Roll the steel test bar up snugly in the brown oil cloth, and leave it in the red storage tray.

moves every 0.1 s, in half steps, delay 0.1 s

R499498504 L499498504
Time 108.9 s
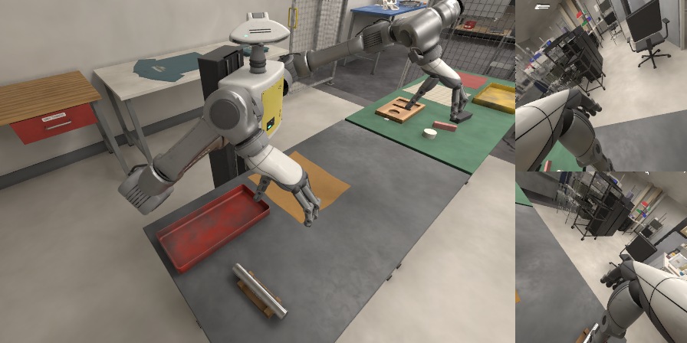C541 R514602341500600500590500456104t509490633i525612635m507613635r489613631e429612364 L632591423500600500410500544104t509510633i525388635m507387635r489387631e617562520

B497498498
B490493494
B479487488
B469481483
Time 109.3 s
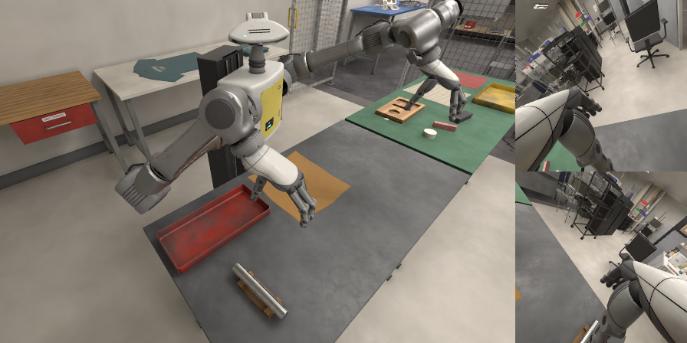C541 R510602341499600500589501455104t509490633i525612635m507613635r489613631e426612364 L629592422499600500411499545104t509510633i525388635m507387635r489387631e615562518

B460476478
R493496503 B453471473
B448468470
B445466468
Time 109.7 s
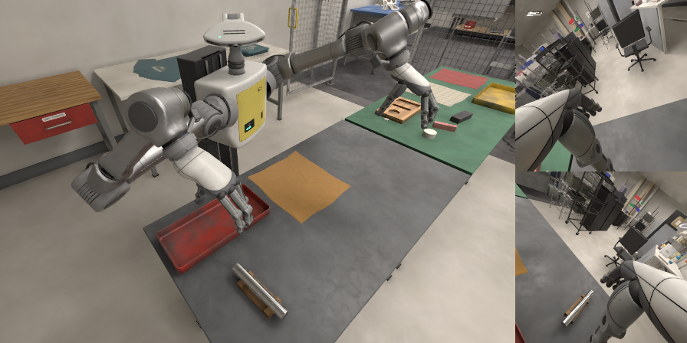C541 R476602338500600500586500449104t509490633i525612635m507613635r489613631e398612367 L600591410500600500414500552104t509510633i525388635m507387635r489387631e597562509

B444466468
B445467469
B448469470
B453472473
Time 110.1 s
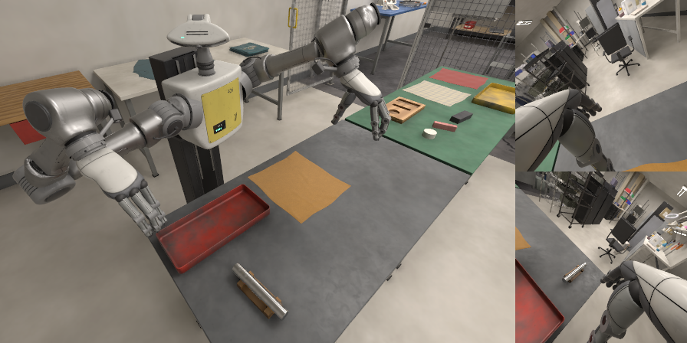C541 R433602338500600500581500441104t509490633i525612635m507613635r489613631e358612374 L563591399500600500420500559104t509510633i525388635m507387635r489387631e569562497

B461476477
B470481482
B479486488
B490493494
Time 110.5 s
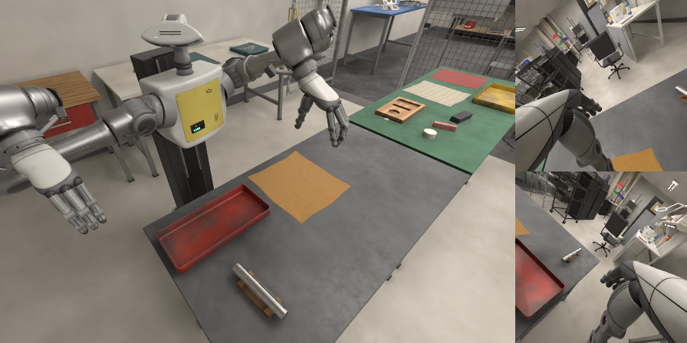C541 R404602340500600500577500436104t509490633i525612635m507613635r489613631e329611382 L538591393500600500424500564104t509510633i525388635m507387635r489387631e548562490

hold
hold
hold
hold
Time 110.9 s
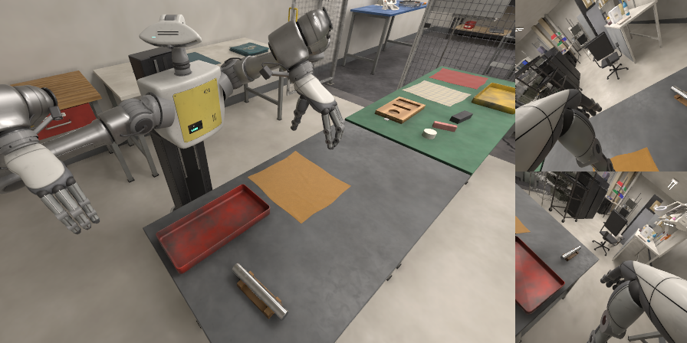C541 R403602341500600500576500435104t509490633i525612635m507613635r489613631e325611383 L537592392500600500424499565104t509510633i525388635m507387635r489387631e545562489

hold
hold
hold
hold
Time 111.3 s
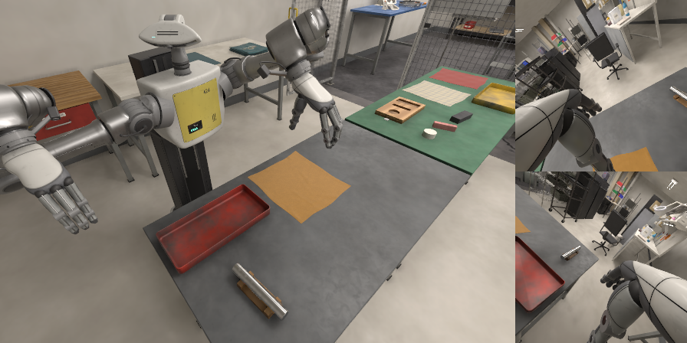C541 R401602341500600500576500435104t509490633i525612635m507613635r489613631e324612383 L535591392500600500424500565104t509510633i525388635m507387635r489387631e545562489

hold
hold
R523510498500488498500t500502501i500498501m500498500r500498500
R552522493501478496500t501505501i500494501m500494500r500494500
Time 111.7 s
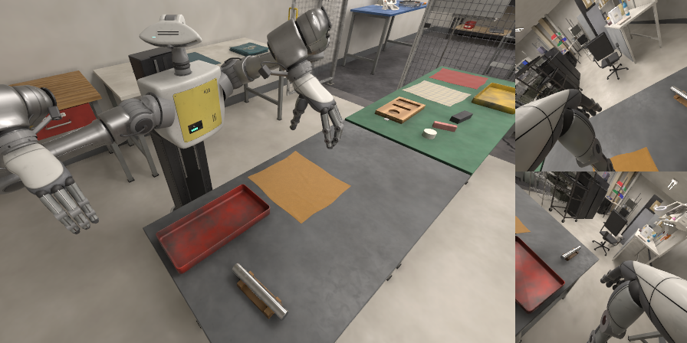C541 R402602340500600500577500436104t509490633i525612635m507613635r489613631e324612383 L536591392500600500424500565104t509510633i525388635m507387635r489387631e545562489

R573532488499470494500t501509500i500491500m500491500r500491500
R579536487499466492500t502510500i500492499m500489500r500490500
R583538488499462492500t502510500m500489500r500489500
R584536486499462492500t502510500i500495499m500489500r500489500
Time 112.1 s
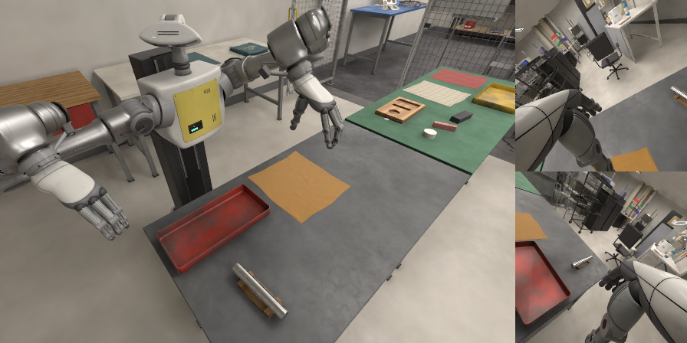C541 R418610338503600501589498455085t510501634i525601636m506602635r489602631e327609381 L536591392500600500424500565104t509510633i525388635m507387635r489387631e545562489

R584538486499464492500t502510500i500493500m500489500r500489500
R582538485500464490500t501504500i500490500m500495500r500495500
R573532488500468490500t501504500i500494500m500495500r500495500
R565528489497472491500t501504500i500495500m500497500
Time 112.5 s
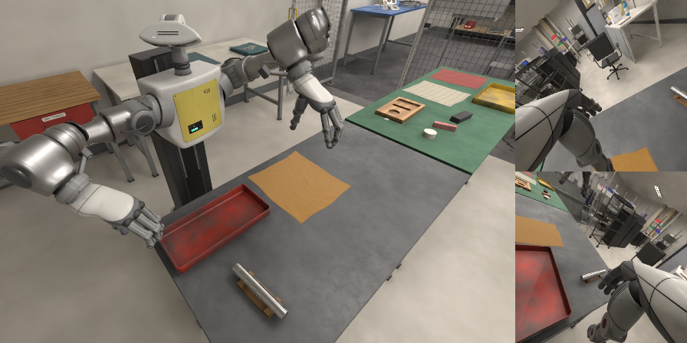C541 R436618334507600504598493481065t512510634i525592635m506591635r489591631e334600376 L536591392500600500424500565104t509510633i525388635m507387635r489387631e545562489

R559526488497474491500t500505500m500498500
R563528486499472492500t500499500i500499500e563542452
R573532486499468492500t500501500i500499500
R584536486499466492500t500509500i500494500m500497500
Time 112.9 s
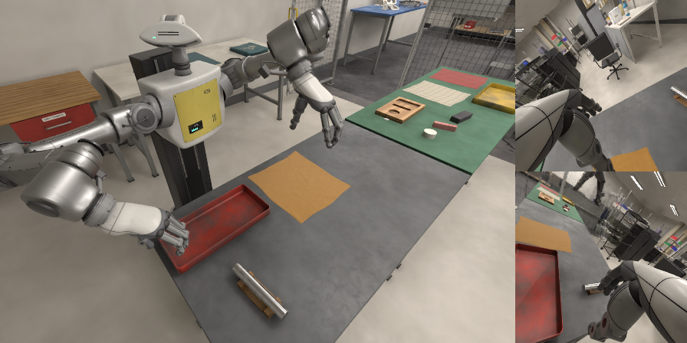C541 R451626331512599506599488505060t512513634i525589635m506589635r489589631e348602366 L536591392500600500424500565104t509510633i525388635m507387635r489387631e544562489

R586536486499464492500t500501500i500499500m500499500
R585536488499464492500t500499500
R585538488499464492500i500502500
R584538486499464494500
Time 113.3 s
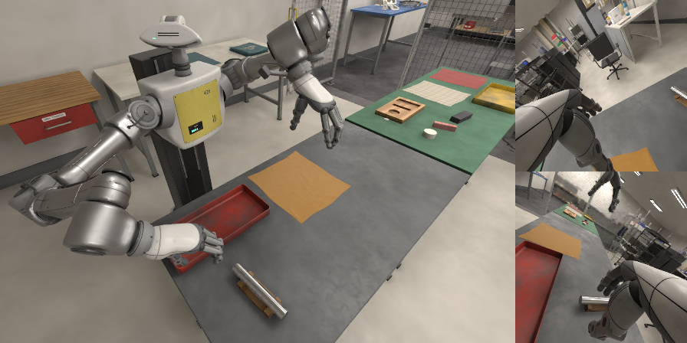C541 R468633328515598510594483528056t513515634i525588635m506587635r489589631e365615358 L536591392500600500424500565104t509510633i525388635m507387635r489387631e545562489

R584538486499464494500
R584536486497464491500
R582536485497464491500
R577536487499464494500
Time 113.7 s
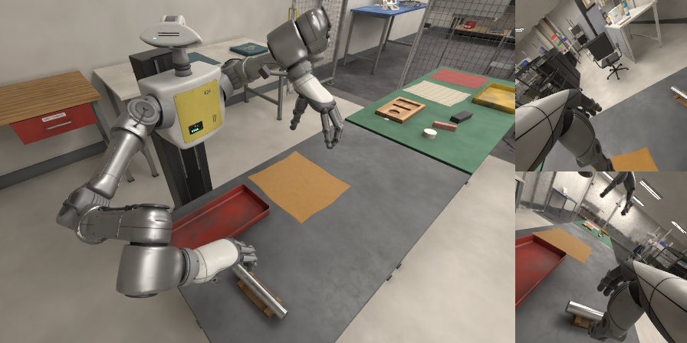C541 R486642324517598514582478553057t513514634i525588635m506587635r489589631e391622354 L536591392500600500424500565104t509510633i525388635m507387635r489387631e545562489

R571536490499466494500
R552540494499478496500
R531544497496490499500
R511528498
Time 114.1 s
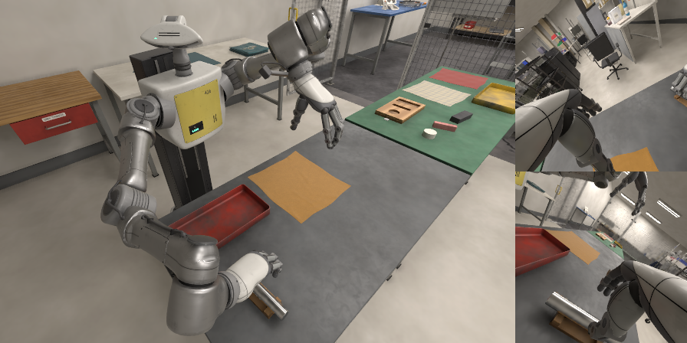C541 R500650322517597518569475568057t513514634i525588635m506587635r489589631e417621356 L536591392500600500424500565104t509510633i525388635m507387635r489387631e545562489

R500508500498500500500
hold
R499496506
hold
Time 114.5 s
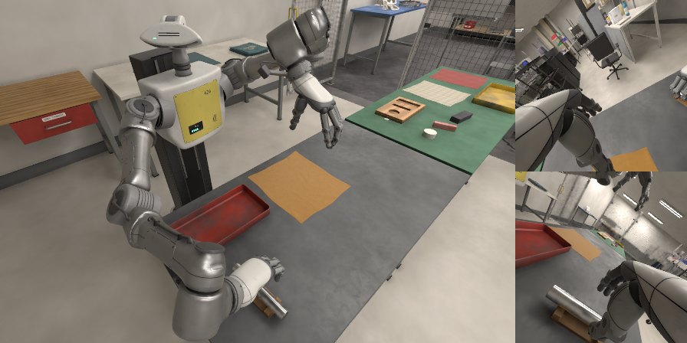C541 R500653322517597518568475569057t513514634i525588635m506587635r489589631e420621357 L536591392500600500424500565104t509510633i525388635m507387635r489387631e544562489

hold
hold
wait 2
R497494508
hold
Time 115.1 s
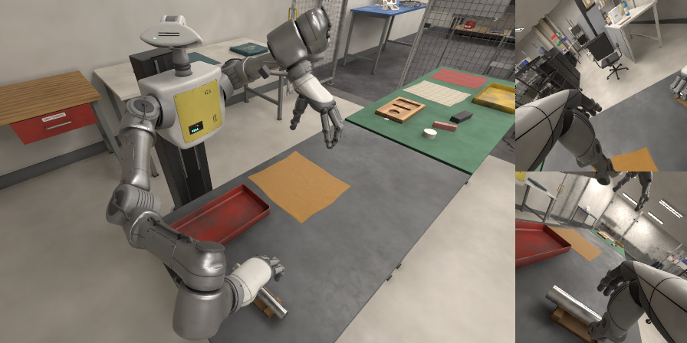C541 R500653322517597517568476569057t513514634i525588635m506587635r489589631e420622357 L536591392500600500424500565104t509510633i525388635m507387635r489387631e544562489

hold
R499498504
hold
R499504504t500503500i500498500m500497500r500498500
R497524506t501505500i500495500m500495500r500495500
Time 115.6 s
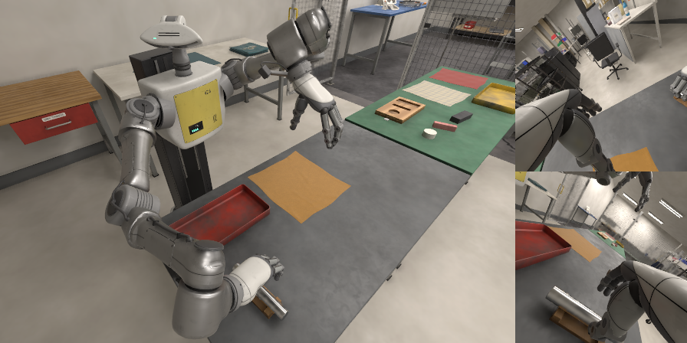C541 R500653322517597517568476569057t513514634i525587635m506587635r489588631e419622357 L536591392500600500424500565104t509510633i525388635m507387635r489387631e544562489

R497544508t501505500m500495500r500495500e503514505
R497548508t500502500i500499500m500499500r500496500
R495540507t500508499i500496499m500498499r500494500
R497524508t500501500i500498500m500498500r500498500
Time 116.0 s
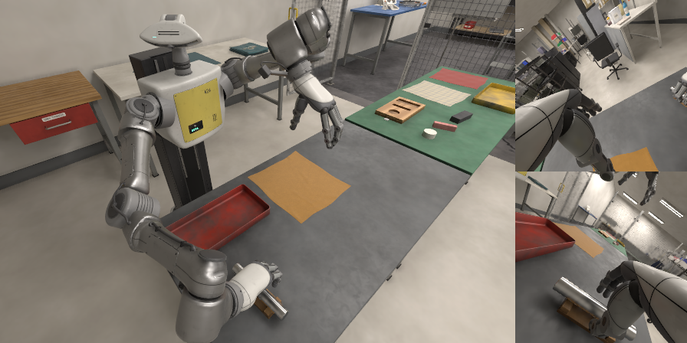C541 R500663323517597518568475569047t514520634i525583635m506583635r489582631e418626358 L536591392500600500424500565104t509510633i525388635m507387635r489387631e545562489

Rt500503500i500496500m500495500r500496500
R499498504t500502501i500496501r500495500
Ri500496500m500495500
R499498504t501504500i500495500m500495500r500495500
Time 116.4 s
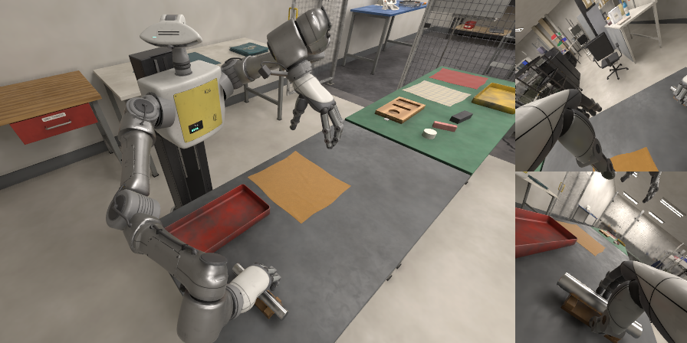C541 R500664323517597517568475569038t514523634i525578636m506578635r489576631e418627358 L536591392500600500424500565104t509510633i525388635m507387635r489387631e545562489

Rt501505500i500495500m500495500r500495500
R499498504t501505500i500495500m500495500r500495500
Rt501504500i500495500m500495500r500495500
Rt501504500i500495500m500495500r500495500
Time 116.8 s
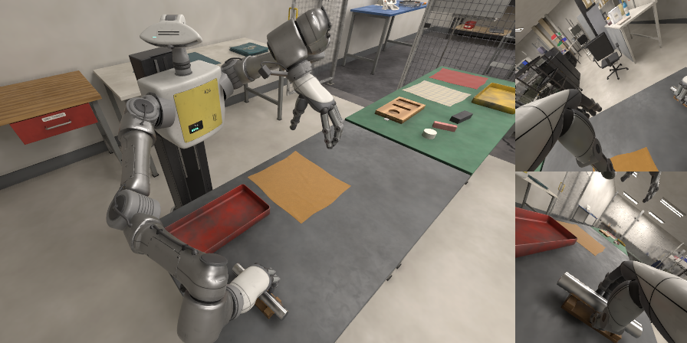C541 R500664323517597518568475569028t515528634i525573635m506572635r489572631e418627358 L536591392500600500424500565104t509510633i525388635m507387635r489387631e545562489

R497498504t501505500i500495500m500495500r500499500
Rt500502500i500495500m501500500r500501500
Rt500506498i500497499m500498499r500498499
Rt501516495i499492497m500495498r500496499
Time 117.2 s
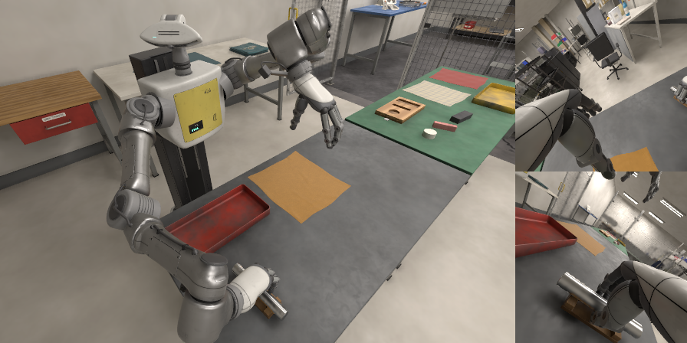C541 R500664323517597517568475569023t515530635i525569636m507570636r489571632e418627358 L536591392500600500424500565104t509510633i525388635m507387635r489387631e545562489

Rt502525492i498486495m499491497r500495498
Rt502525491i498485495m499491496r500495498
R499490504t502525491i498485495 L499492504
R499482504t502525491m500491497r500496499e512482502 L499484504e499490496
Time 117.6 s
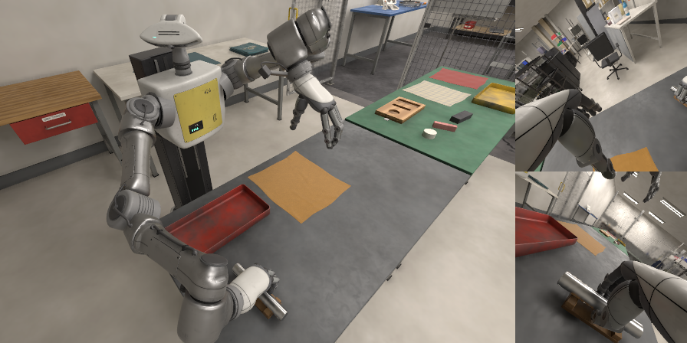C541 R500665323517597518568476569020t516533634i524568635m506568635r489570631e418627358 L536591392500600500424500565104t509510633i525388635m507387635r489387631e545562489

R499470504t502525491e512470502 L499474504e501480496
R499456506t502526490m500492497e512460502 L499464506e501470496
R499444508t502526490e512454502 L499458508e499466494
R497438506t502526490e512448500 L499452506e497460493
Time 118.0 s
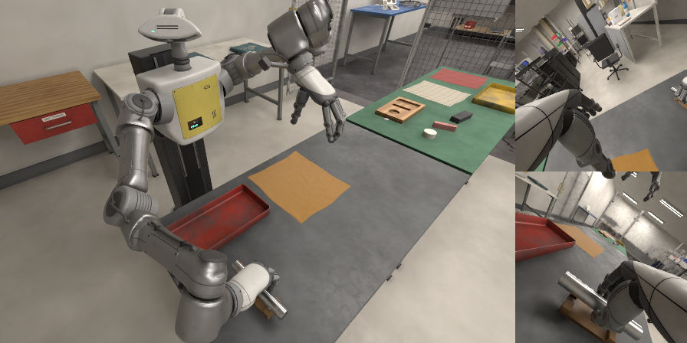C541 R500658323517597518568476569020t515532634i524568635m506568635r489569631e417620358 L536584392500600500424500565104t509510633i525388635m507387635r489387631e545555489

R497434504t502526491e514444500 L499446506e495458493
R499440504t502526491e514448500 L499448504e495458493
R499450506t502526491e514452502 L499456504e497464493
R497452506t502527490e514454502 L499458504e499464494
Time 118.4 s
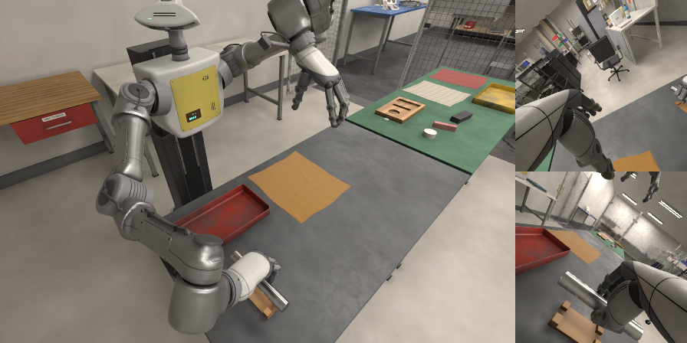C541 R500648323517597518568475569020t515532634i524568635m506568635r489569631e417612358 L536575392500600500424500565104t509510633i525388635m507387635r489387631e544547489

R497448504t502527490e514450502 L499454506e499462494
R499446506t502527490e514450502 L497454506e499460494
R499448506t502526491e514450502 L499454506e499460494
R497448506t502526491e514448502 L499452506e497460493
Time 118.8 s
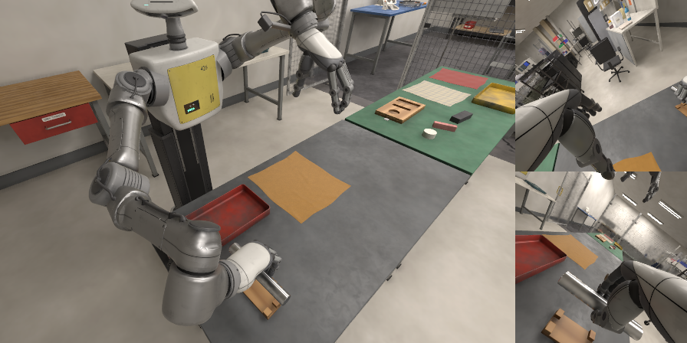C541 R500637323517597518568475569020t515532634i524568635m506568635r489569631e417601358 L536564392500600500424500565104t509510633i525388635m507387635r489387631e544535489

R497450506t501526491e514450502 L499456506e499462494
R499448504t501527491e514448502 L499456504e499460494
R499446506t501527491e516448503 L499454504e497460493
R497444506t501527490e514448502 L499450506e497460493
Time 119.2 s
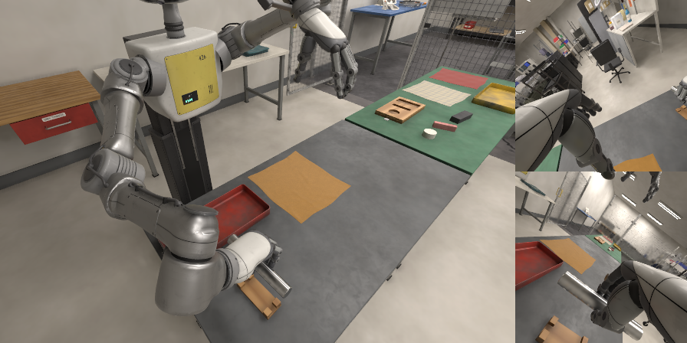C541 R500628323517597518568475569020t515532634i524567635m506568635r489569631e417591358 L536555392500600500424500565104t509510633i525388635m507387635r489387631e544526489

R497446506t501527490e514448502 L499450506e497460493
R497448506t501527490e516450503 L499456506e499462494
R499446506t501527490e516448503 L499454506e497460493
R499450506t501527490e516448503 L499456506e497462493
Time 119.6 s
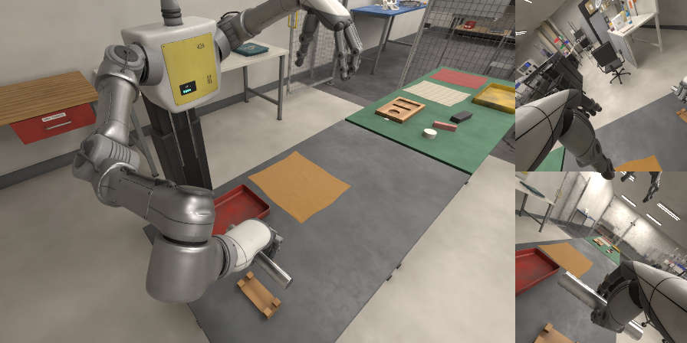C541 R499620323517597518568475569020t515532634i524568635m506568635r489569631e417584358 L536546392500600500424500565104t509510633i525388635m507387635r489387631e544519489

R499450506t501527490e516450503 L499456506e497462493
R497448506t501527490e516450503 L499454506e497462493
R497446506t501527490e516448503 L497452506e497460493
R497446506t501527490e516448503 L497454506e497462493
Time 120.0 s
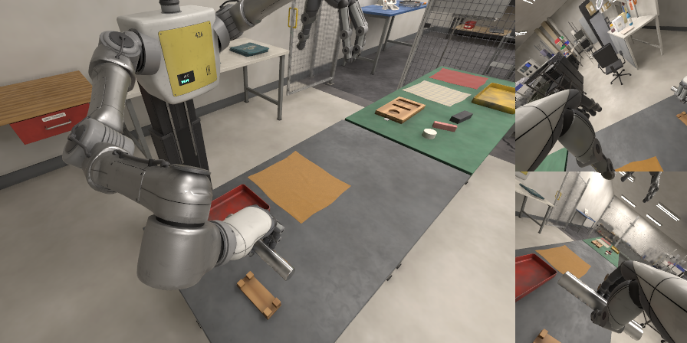C541 R500610323517597518568475569020t515532634i524568635m506568635r489569631e417575358 L536537392500600500424500565104t509510633i525388635m507387635r489387631e544509489

R497450506t501527490e516450503 L499456506e499464494
R499448506t501527490e516448503 L499454506e497462493
R499448506t501527490e516450503 L499454506e497462493
R497452506t500527490e516452503 L499458506e499464494
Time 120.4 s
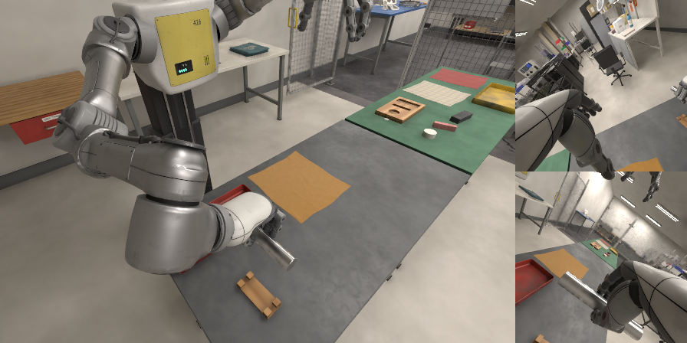C541 R500600323517597518568475569020t515532634i524568635m506568635r489569631e417563358 L536527392500600500424500565104t509510633i525388635m507387635r489387631e544498489

R497460506t500527490e518454503 L499466506e501468494
R499468506t500527490e518462503 L499476506e501476494
R499476506t500527490e518478503 L499484506e499488494
Rt500527490e516488503
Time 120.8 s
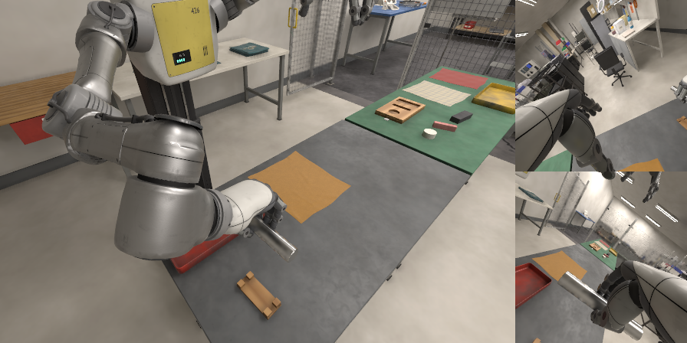C541 R500595323517597518568475569020t515532634i524568635m506568635r489569631e417557358 L536522392500600500424500565104t509510633i525388635m507387635r489387631e545492489

Rt500527490r500498500
R497490506t500527490
Rt500527490
Rt500527490r500496499
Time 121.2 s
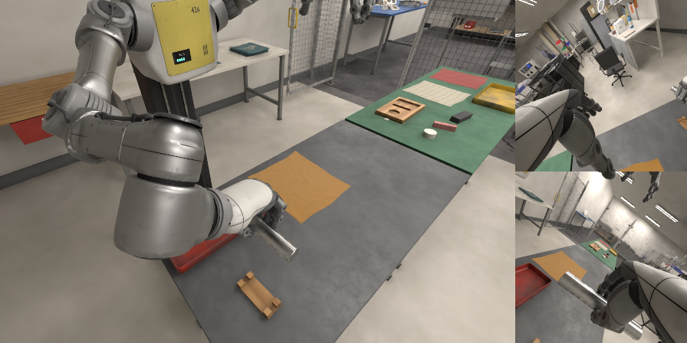C541 R500595322517597518568475569020t515532634i524568635m506568635r489569631e417557358 L536521392500600500424500565104t509510633i525388635m507387635r489387631e545492489

R500492512500502500500t500527490 L500502510t500498501i500502501m500502500r500502500
R507504534500512502500t500527490 L504526525500502500500t501495501i500505501m500506500r500506500
R514518559499522504500t500527490 L507552542500504500500t501492500i500509500m500509500r500509500
R518530584499530504500t500527490 L511572557500506500500t502490500i500508499m500510500r500510500
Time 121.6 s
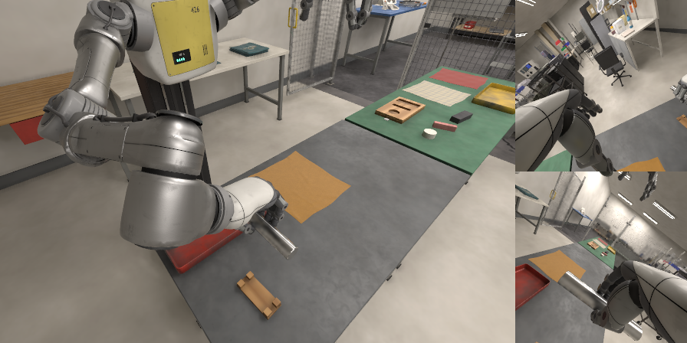C541 R501598328517597516574477563020t515532634i524567635m506568635r489569631e410563358 L537527395500600500425500566095t510505634i525394637m506393635r489393631e549494493

R522536597499536504500t500527490 L513584565500506500500t502490500i500505499m500511500r500510500
R525538604499538506500t499527490 L515590565500508500500t502490500i500505499m500511500r500511500
R525540604501540506500t499527490e454546519 L516590562500508500500t502489500i500508500m500511500r500511500
R525540604501540504500t499527490e466546521 L521592554500506502500t502489500i500510500m500511500r500511500
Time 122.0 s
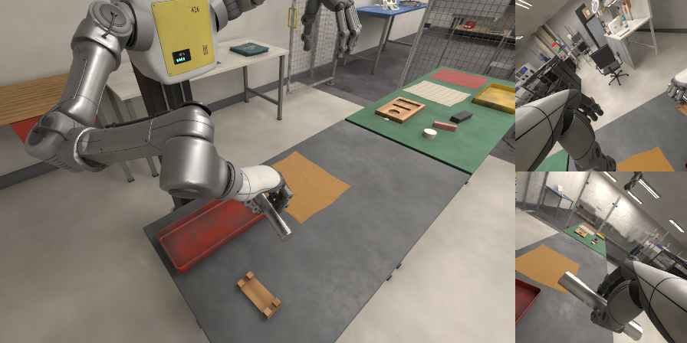C541 R506606345515598511588481544020t515532634i524567635m506568635r489569631e399573360 L539544407501600500428501570074t511494634i525401635m506405635r489404631e556502502

R526542602501538504500t499527490e480548523 L524594549500506502500t501496500i500511500m500505500r500505500
R527542602499538504500t499527490 L529596545500508500500t501496500i500505500m500504500r500504500
R527540602499538504500t499527490i499487496 L532596542500508500500i500505500
R527540604499538504500t499527490 L536596539500508500500t500496500i500501500m500502500
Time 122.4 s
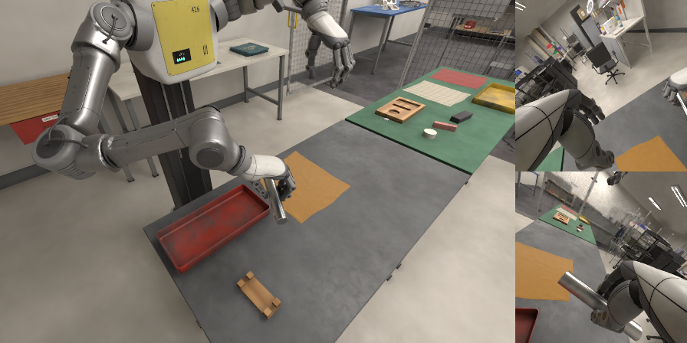C541 R511617366514599508597485517020t515532634i524567635m506568635r489569631e393583365 L545565416501600500432501573057t513486634i525412635m506413635r489412631e564513514

R527540604499538504500t499527490 L536596537500506500500t501488499i500506499m500505499
R527540604499538504500t499527490 L536596537500506500500t500499500i500501500m500501500
R526542602499540506500t499527490 L532596540500508500500t500502500m500499500
R526542600499540506500t499527490 L529596543500508500500
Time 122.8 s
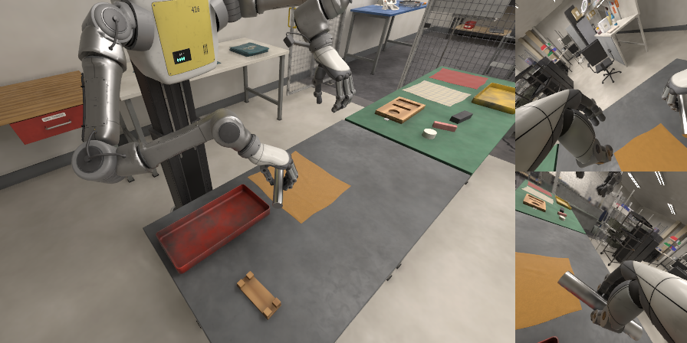C541 R516627387512599504599489489020t515532634i524568635m506568635r489569631e399600377 L553586423500600500436500577048t514480634i525416635m506416635r489413631e567525523

R527540602499538506500t499527490 L526594549498506500500
R526540602499538506500t499526490 L524592553498504500500
R526542600499538506500t498526490 L519592554500506500500
R526544600499538506500t498526490 L515592555500506500500
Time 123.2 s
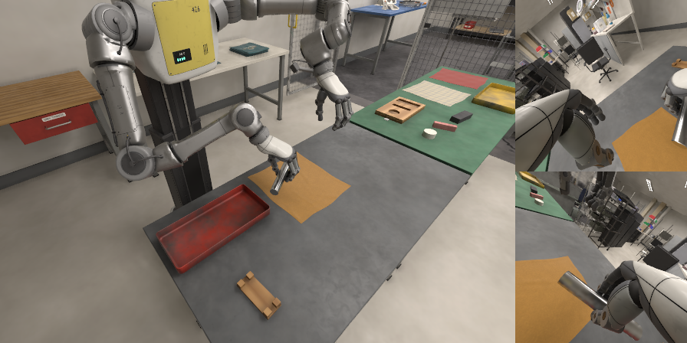C541 R522637407508600502592493461020t515532634i524568635m506568635r489569631e411615396 L559607433500600499440501580053t513483634i525415635m506414635r489413631e569535534

R526542600501538508500t498526490e567526586 L514590559498506500500
R524542599501538508500t498526490i499486495e567512574 L508586562498506500500
R525542595499538506500t498526490e565510582 L503584567500506500500
R522542589499538506500t498526490e560510591 L496580572500506500500
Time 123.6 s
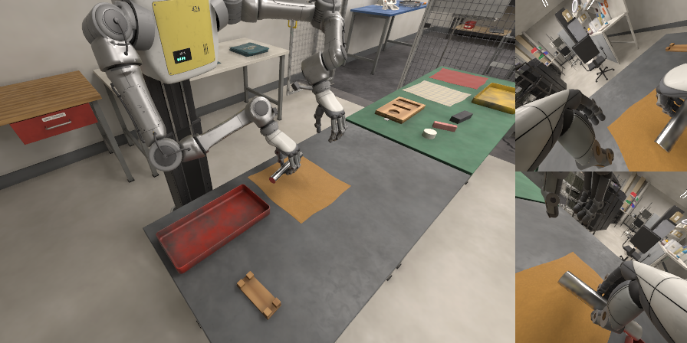C541 R528647428504600500577497437020t515532634i525568635m506568635r489569631e423622415 L561626446500600499444501583053t513483634i525415635m506414635r489413631e568544546

R517542578499534506500t498526491e552504588 L489576577500506498500
R511546555499520504500t498526491e529502558 L482570580500506498500
R503546529t498526491e509502528 L476566583500506500500
R499526508t498526491e501502508 L474562583500506500500
